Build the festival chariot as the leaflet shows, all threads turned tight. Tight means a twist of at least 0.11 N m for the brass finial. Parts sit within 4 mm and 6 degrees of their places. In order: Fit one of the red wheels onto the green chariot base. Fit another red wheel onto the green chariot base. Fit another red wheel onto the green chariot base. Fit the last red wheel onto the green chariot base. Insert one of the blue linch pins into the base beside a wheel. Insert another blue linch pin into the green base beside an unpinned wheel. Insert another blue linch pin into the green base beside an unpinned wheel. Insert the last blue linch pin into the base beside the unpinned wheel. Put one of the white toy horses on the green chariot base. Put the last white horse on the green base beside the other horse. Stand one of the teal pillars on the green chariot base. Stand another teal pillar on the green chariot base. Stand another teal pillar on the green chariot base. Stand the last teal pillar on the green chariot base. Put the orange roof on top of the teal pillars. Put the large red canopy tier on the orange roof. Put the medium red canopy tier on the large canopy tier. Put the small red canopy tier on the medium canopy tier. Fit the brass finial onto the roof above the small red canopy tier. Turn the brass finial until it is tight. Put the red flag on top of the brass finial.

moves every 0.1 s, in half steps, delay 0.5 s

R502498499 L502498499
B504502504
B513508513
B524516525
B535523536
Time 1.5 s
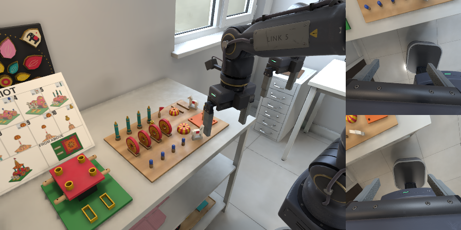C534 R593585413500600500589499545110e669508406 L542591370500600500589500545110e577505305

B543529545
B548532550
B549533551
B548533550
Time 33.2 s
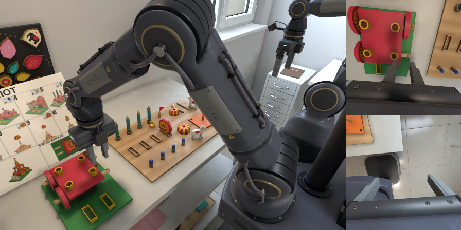C534 R616585456500600500571499570110e669510401 L455620370500600500571500570028e505516330

L573506585
L573506585
L573508585e505512555
L572510584
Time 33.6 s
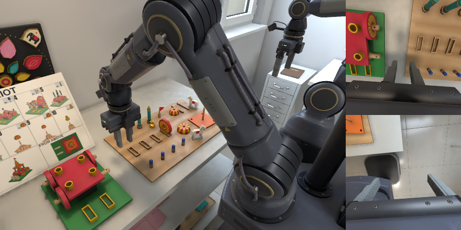C534 R616585457500600500571499570110e670510401 L470621389500600500571500570028e507515338

L570510584
L566510581
L553508561
L535506540
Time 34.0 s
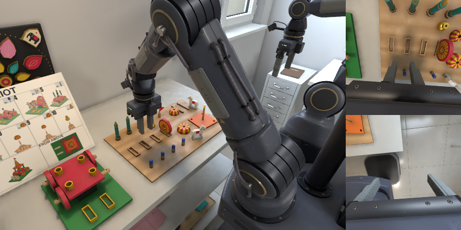C534 R616585457500600500571499570110e670510401 L485622408500600500571500570028e509515349

L516502518
hold
L500498498
hold
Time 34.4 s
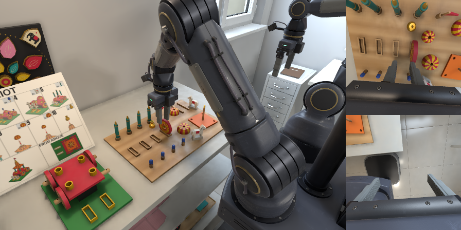C534 R616585457500600500571499570110e670510401 L500625426500600500571500570028e512519362

hold
hold
L499500498
hold
L499500496
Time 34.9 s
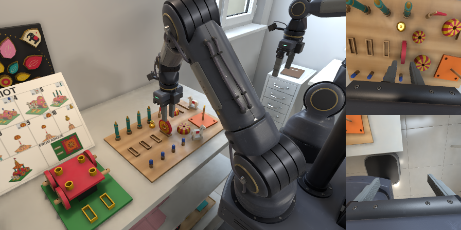C534 R616585457500600500571500570110e670510401 L503625429500600500571500570028e513520367

hold
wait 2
L500514500
L500530500
L500536498
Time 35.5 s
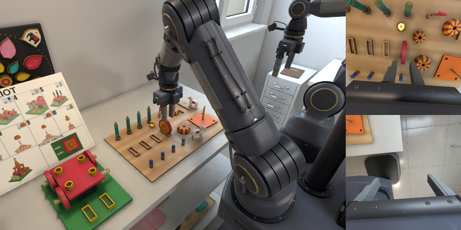C534 R616585457500600500571500570110e670510401 L503625429500600500571500570028e513520367

L500528498
L500514498
L500504498
hold
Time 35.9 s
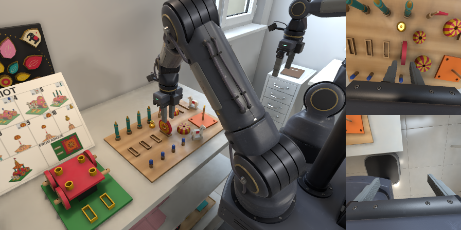C534 R616585457500600500571500570110e670510401 L503628429500600501571500570028e513520367

L500500498500500500472
hold
hold
hold
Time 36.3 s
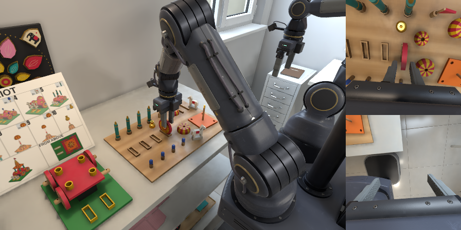C534 R616585457500600500571500570110e670510401 L503633429500600500571500570028e512523370

hold
hold
hold
hold
L500480498
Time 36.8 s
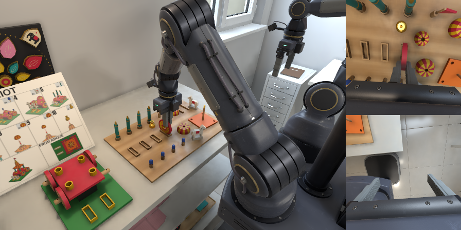C534 R616585457500600500571500570110e670510401 L503633429500600500571500570009e512523370

L498460493
L482448473
L466448448
L454456430
L446466420
L443480415
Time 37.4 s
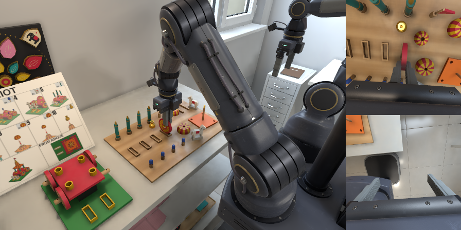C534 R616585457500600500571500570110e670510401 L503630429500600500571500570009e512523370

L443492415
L443500417
L443506415
L443512415
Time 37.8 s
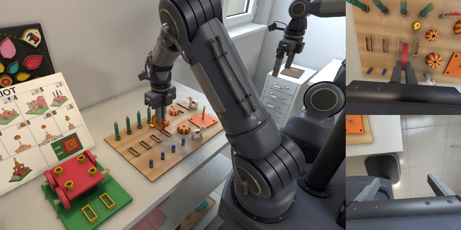C534 R616585457500600500571500570110e670510401 L495620418500600501571499570009e512517358

L441514415
L444516418
L446522420498500501500
L448526429
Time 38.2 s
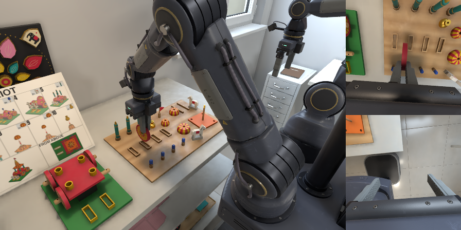C534 R616585457500600500571500570110e670510401 L482619400500600501571499570009e511514345

L455526443
L471528468
L490530489
L498520500
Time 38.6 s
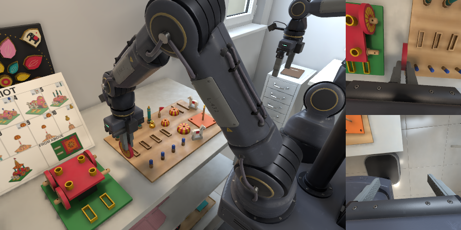C534 R616585457500600500571500570110e670510401 L469623382500600500571499570009e509514336

L502506499
L502498499
hold
hold
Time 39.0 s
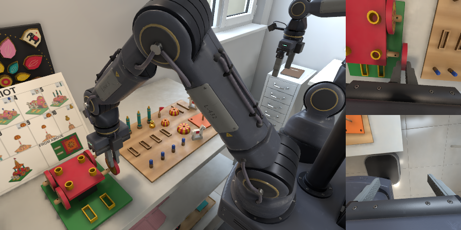C534 R616585456500600500571499570110e670510401 L461629372500600500571500570009e504517334

hold
hold
L502498500
hold
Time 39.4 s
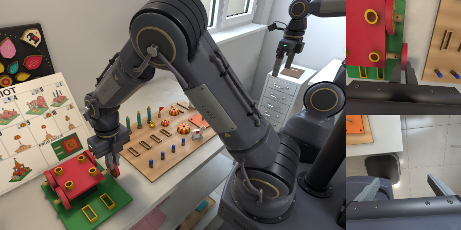C534 R616585457500600500571499570110e670510401 L461631372500600500571500570009e503518335

hold
L502498499
hold
L499498496502502500500
L494498490
L491498485
L491498487
L489498487
L485500484
L484498482
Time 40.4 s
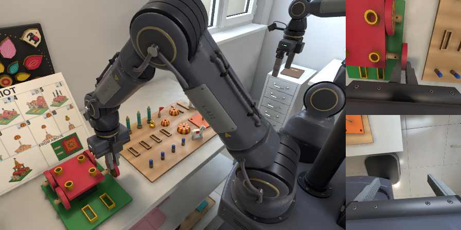C534 R616585457500600500571499570110e670510401 L461631372500600500572500569009e503518334

L486498482
L491498487
L497498495
L500498498
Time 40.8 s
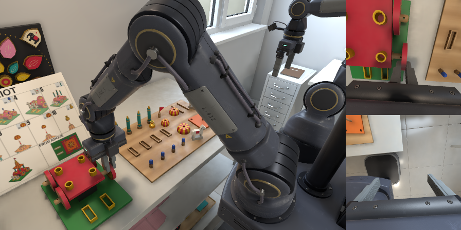C534 R616585457500600500571499570110e670510401 L458631369500600500572500570009e503518333

hold
hold
hold
L500498498
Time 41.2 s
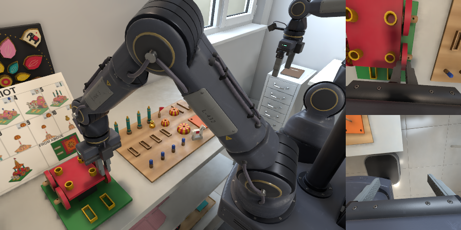C534 R616585456500600500571499570110e670510401 L455631366500600500572500570009e502519332

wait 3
L502498499500500500510
L502498499500500500507
hold
hold
L500488498
L500470498
L504460501500484500515
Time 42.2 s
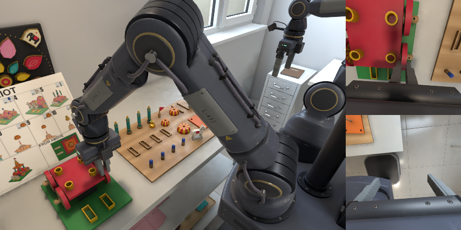C534 R616585456500600500571499570110e670510401 L455631366500600500572500570011e502519332

L509460504500456500500
L520472509500434500500
L535488517500424500500
L549506527500420500500
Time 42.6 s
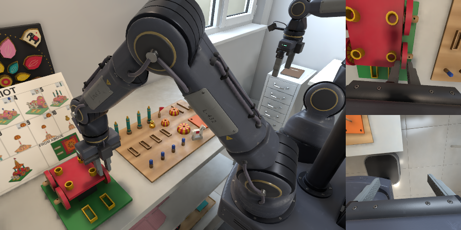C534 R616585457500600500571499570110e670510401 L455629366500600500572500570016e502519331

L563522535502418499500e514492520
L575530540502418499500e512492526
L580532543500420500500e515492537
L581532545500422500500
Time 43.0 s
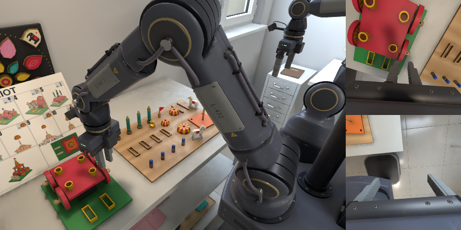C534 R616585456500600500571499570110e670510401 L458622367500600500543500590027e507515331

L582528543500424500500
L569520536500434498500
L549514525500452498500
L528508513500472500500
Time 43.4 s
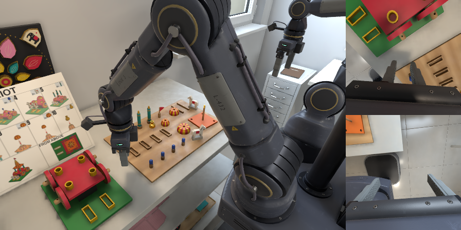C534 R616585456500600501571499570110e670510401 L472628375500600501483499598031e511513336

hold
hold
hold
hold
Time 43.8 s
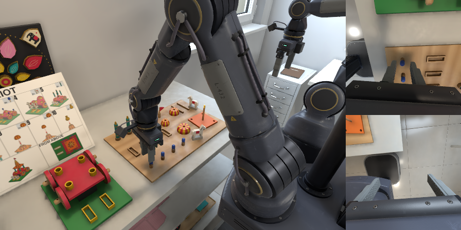C534 R616585457500600500571499570110e670510401 L488633384500600500436500577031e515511346

L500514500
L500528500
L500532498
L500526498
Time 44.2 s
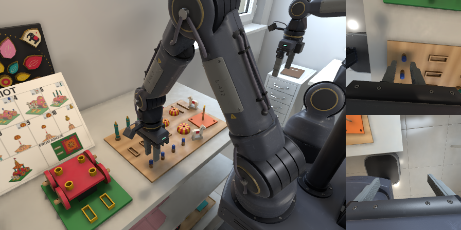C534 R616585457500600500571499570110e670510401 L490634385500600500430500572031e517511349

L500516498
hold
hold
L500498498502500500469
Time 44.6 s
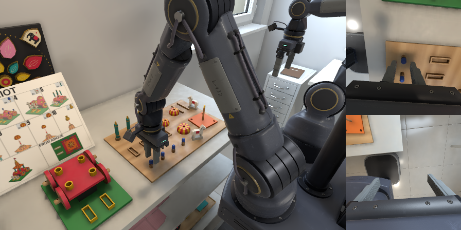C534 R616585457500600500571499570110e670510401 L490638386500600500430500572031e515513351

hold
hold
hold
hold
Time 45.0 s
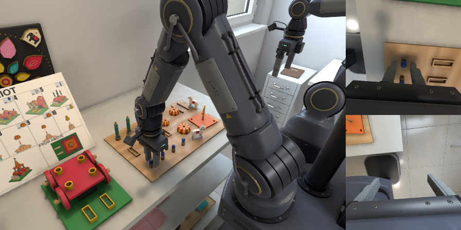C534 R616585457500600500571499570110e670510401 L490641385500600500430500572031e513514354

hold
hold
hold
hold
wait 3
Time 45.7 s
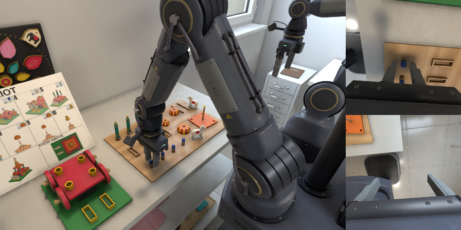C534 R616585457500600500571499570110e670510401 L490641385500600501430499572030e513514353

L500476500
L496452499
L473436499
L445432498
L418442500
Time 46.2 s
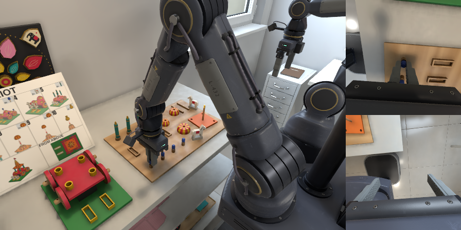C534 R616585457500600500571499570110e670510401 L490641385500600501430499572011e513514353

L402456502
L394464502
L390468501500500500500
L392476502
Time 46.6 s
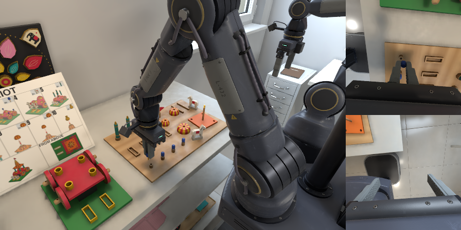C534 R616585457500600500571500570110e670510401 L486631386500600501430499572011e516511348

L395484500
L413506501
L438528501
L469540500
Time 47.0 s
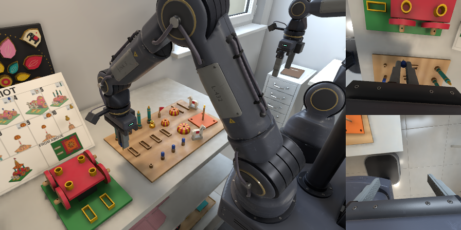C534 R616585457500600500571500570110e670510401 L465621386500600501430500572011e512513346

L492538500
L500522498
L502508499
hold
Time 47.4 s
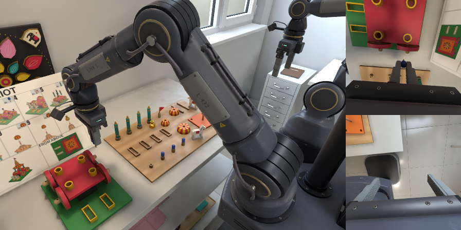C534 R616585457500600500571499570110e670510401 L444621387501600501430500572011e502521350

hold
L502504499
L502510499
L502512499
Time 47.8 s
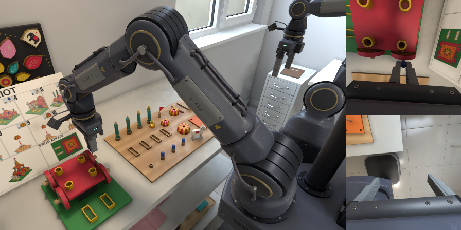C534 R616585456500600500571499570110e670510401 L441627387500600501430500572011e498526353

L502510500
L502506500
L502502499
hold
hold
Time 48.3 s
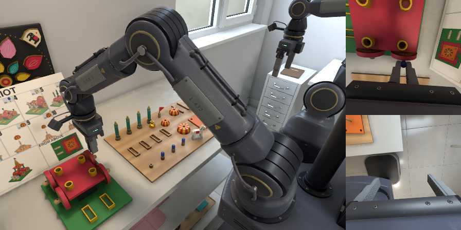C534 R616585456500600500571499570110e670510401 L441629387500600501430500572011e498527353

L502506499
L502510500
L502506500
L502500500500500500510
hold
L502498499
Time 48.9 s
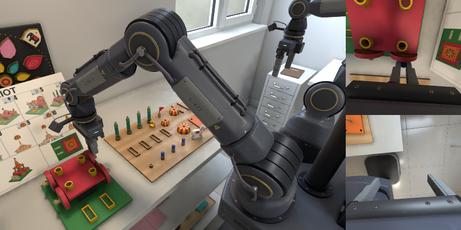C534 R616585457500600500571499570110e670510401 L441630387500600501430499572011e497527353

hold
hold
hold
hold
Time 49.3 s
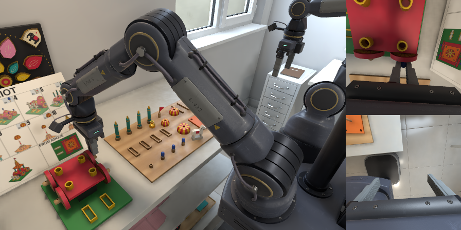C534 R616585457500600500571499570110e670510401 L441630387500600500430500572011e497527354

L500488500
L500478500
L500476498
L500478498
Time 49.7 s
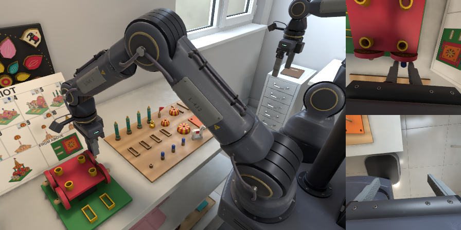C534 R616585457500600500571499570110e670510401 L441630387500600501430500572021e497527353

L502486499
hold
hold
L500500498500500500479
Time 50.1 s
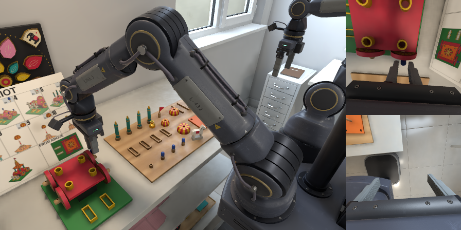C534 R616585457500600500571499570110e670510401 L441627387500600501430500572021e498526353

hold
hold
hold
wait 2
L502500499
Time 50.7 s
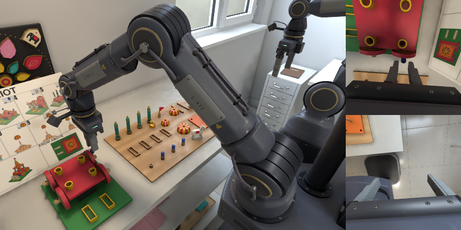C534 R616585457500600500571499570110e670510401 L441625387500600501430500572021e499525352

L502508499
L500518498
L500524498
L502528499
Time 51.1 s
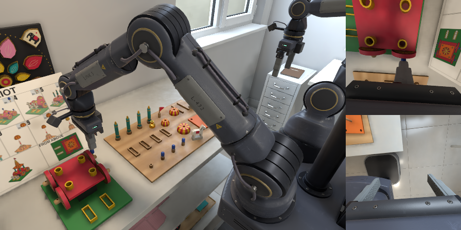C534 R616585457500600500571499570110e670510401 L441625387500600501430500572000e499525352

L502534499
L502536499
hold
hold
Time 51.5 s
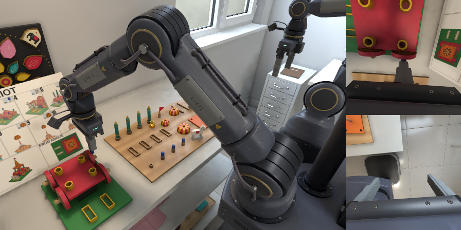C534 R616585456500600500571499570110e670510401 L441627386500600501430499572000e498526353

hold
L502500499
L504482499499500498531
L514464501
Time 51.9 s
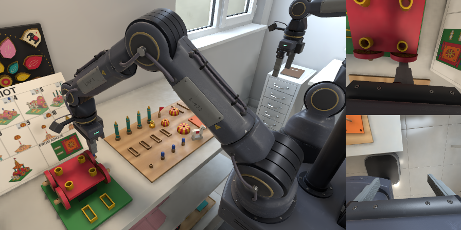C534 R617585456500600500571500570110e669510401 L441630387499600501430499572000e497527354

L530456503
L560476507
L584502511
L596516514
L596518514e531476493
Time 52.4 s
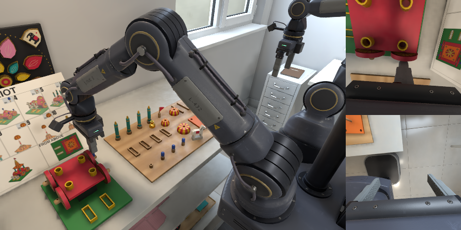C534 R616585457500600500571499570110e670510401 L442628387501600500430501572000e498527354

L598520512
L596520514
L597518514
L597516514
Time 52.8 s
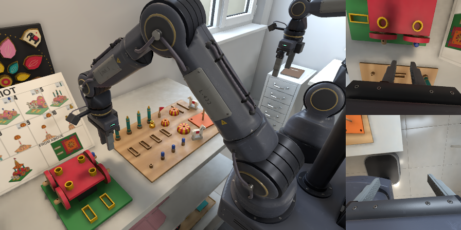C534 R616585456500600500571499570110e670510401 L456625389500600500430500572031e505520352

L592516511
L588516510
L568510509
L542506504
